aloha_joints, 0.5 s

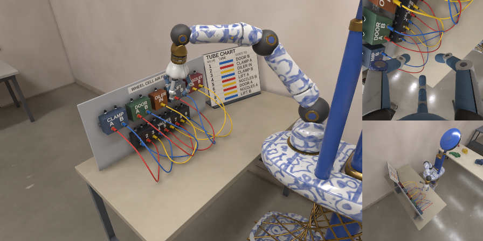R joints -16 34 50 60 142 -88 58, 499 344 377, 26 0 -97, -97 0 -26, 60, tips 0 -38 147, 33 19 146, -33 19 146. Torso joints 576. Base. Camera -235 970 814, 65 -57 -51, -69 -71 -9
[-0.274, 0.593, 0.880, 1.045, 2.477, -1.538, 1.005, 0.42, 0.000, -0.038, 0.147, 0.033, 0.019, 0.146, -0.033, 0.019, 0.146, 0.576, 0.000, 0.000, 0.000]

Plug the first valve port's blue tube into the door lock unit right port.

done
